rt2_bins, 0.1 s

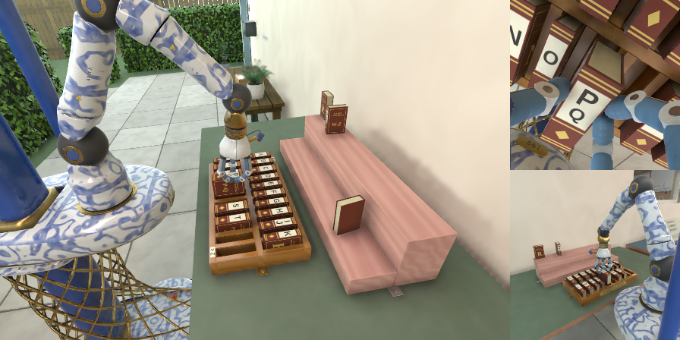R 429 12 973, -13 10 -99, 0 -100 -10, 24, tips 0 -30 146, 8 13 141, -8 13 141. Base. Camera 430 -666 1430, 8 83 -55, 99 -14 -7

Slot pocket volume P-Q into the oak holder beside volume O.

0 128 128 124 128 128 128 238 128 128 128 128 128 128 128 128 128 128 128 128
